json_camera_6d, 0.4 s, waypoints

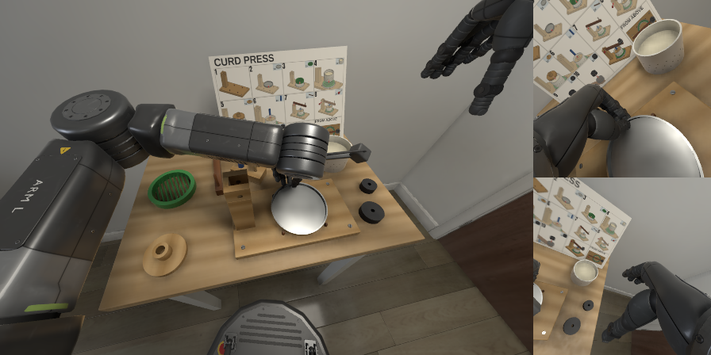R 275 -136 262, 1 64 77, 7 -77 64, 96, tips 15 -12 123, 21 106 124, 4 106 125, -13 107 122, -28 104 102. L 73 12 478, 5 66 75, 4 75 -66, 0, tips 16 -42 124, 22 -52 126, 5 -51 124, -12 -46 121, -28 -49 109. Base. Head 4 40. Camera 430, -1 -64 -77
{"right": {"position": [0.275, -0.136, 0.262], "rotation": [-0.998, -0.045, 0.054, 0.069, -0.766, 0.640], "gripper": 0.096, "thumb": [0.015, -0.012, 0.123], "index": [0.021, 0.106, 0.124], "middle": [0.004, 0.106, 0.125], "ring": [-0.013, 0.107, 0.122], "little": [-0.028, 0.104, 0.102]}, "left": {"position": [0.073, 0.012, 0.478], "rotation": [0.998, -0.067, -0.009, 0.044, 0.752, -0.657], "gripper": 0.000, "thumb": [0.016, -0.042, 0.124], "index": [0.022, -0.052, 0.126], "middle": [0.005, -0.051, 0.124], "ring": [-0.012, -0.046, 0.121], "little": [-0.028, -0.049, 0.109]}, "base": [0.000, 0.000, 0.000], "head": [0.070, 0.699]}

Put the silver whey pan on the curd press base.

{"right": {"position": [0.275, -0.136, 0.262], "rotation": [-0.997, -0.045, 0.055, 0.070, -0.766, 0.640], "gripper": 0.096, "thumb": [0.015, -0.012, 0.123], "index": [0.021, 0.106, 0.124], "middle": [0.004, 0.106, 0.125], "ring": [-0.013, 0.107, 0.122], "little": [-0.028, 0.104, 0.102]}, "left": {"position": [0.073, 0.021, 0.487], "rotation": [0.998, -0.067, -0.007, 0.045, 0.731, -0.681], "gripper": 0.000, "thumb": [0.021, -0.085, 0.097], "index": [0.018, -0.022, 0.109], "middle": [0.005, -0.043, 0.120], "ring": [-0.011, -0.042, 0.119], "little": [-0.028, -0.049, 0.109]}, "base": [0.000, 0.000, 0.000], "head": [0.070, 0.698]}
